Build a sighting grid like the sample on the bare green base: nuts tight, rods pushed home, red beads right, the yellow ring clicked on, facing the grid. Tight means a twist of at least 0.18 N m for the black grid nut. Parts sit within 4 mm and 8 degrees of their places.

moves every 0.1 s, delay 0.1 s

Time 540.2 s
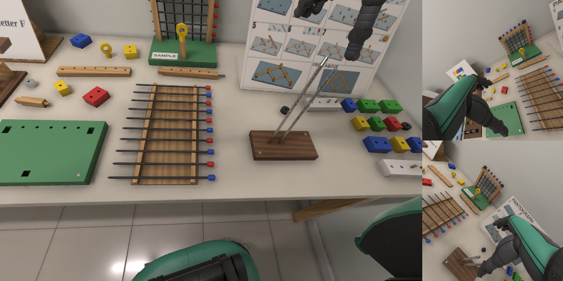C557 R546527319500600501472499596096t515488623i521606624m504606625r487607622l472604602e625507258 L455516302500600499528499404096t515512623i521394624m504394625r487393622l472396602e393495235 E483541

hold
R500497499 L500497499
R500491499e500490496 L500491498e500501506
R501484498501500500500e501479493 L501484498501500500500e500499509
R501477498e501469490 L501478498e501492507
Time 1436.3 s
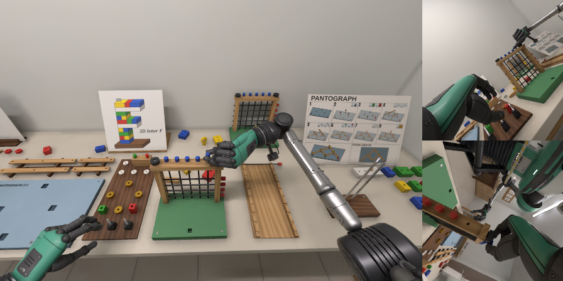C540 R502589342406525525474500403001t516535624i517557626m507545563r490543556l478542551e576588277 L427620300534566567469575442036t519484626i521433626m504433625r491467568l480467562e441594185 E500535

hold
hold
R500503500
R500507500
R500508500
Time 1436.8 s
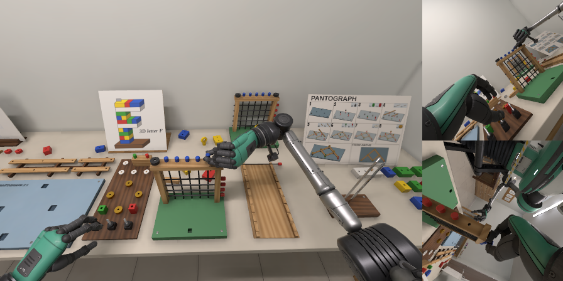C540 R502590342406525525474500403001t516535624i517557626m507545563r490543556l478542551e576588277 L427620300534566567469575442036t519484626i521433626m504433625r491467568l480467562e441594185 E500535

R500506500
hold
hold
hold
R501499500t500505498i500494498
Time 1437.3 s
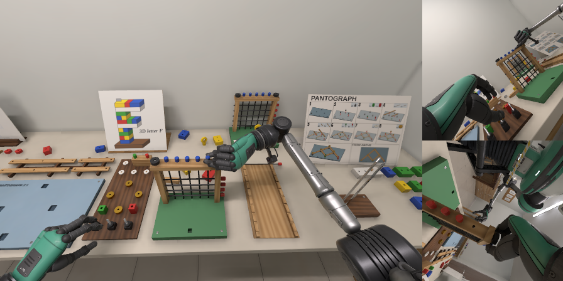C540 R502592342406525525474500403001t516535624i517557626m507545563r490543556l478542551e575589277 L427620300534566567469575442036t519484626i521433626m504433625r491467568l480467562e441595185 E500535

Rt500501500i500499500
R501498500t500499500i500501500
Rt500499500i500502500
Rt500498500i500502500
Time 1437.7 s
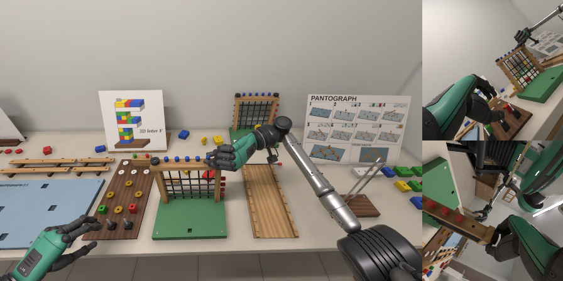C540 R502591342406525525474500403004t515533624i516559626m507545563r490543556l478542551e575589276 L427620300534566567469575442036t519484626i521433626m504433625r491467568l480467562e441594185 E500535

R501498499t500497500i500503500
R505489498t501497500i500504500
R509481498498501500500t500498500i499504500m500500503r500500503l500499501
R511481502495505501500m500499507r500500504l501498505
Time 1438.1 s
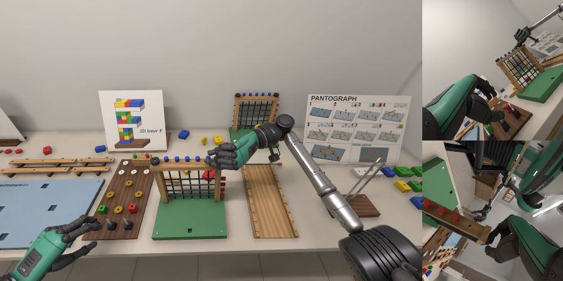C540 R503588341406525525474500403008t516530624i516562626m507545563r490543556l478542551e576589276 L427620300534566567469575442036t519484626i521433626m504433625r491467568l480467562e441594185 E500535

R511487505491509502500m500499504r500499504l500498504
R509494507488512503500m499499506r500498506l501498506
R508497508487513503500m499500505r500499504
R508499509486513503500l501499504
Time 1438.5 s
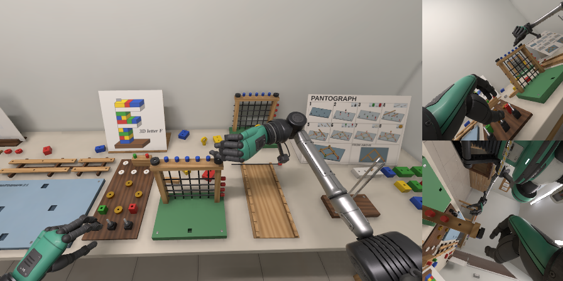C540 R507584343410526534462486409009t515530624i515564626m506544570r490541562l478539556e579590274 L427620300534566567469575442036t519484626i521433626m504433625r491467568l480467562e441594185 E500535

R508499510486514504500r500500502e507506489
R507500509486514504500m500500502
R508499509487514503500
R508498509487513503500r500499501
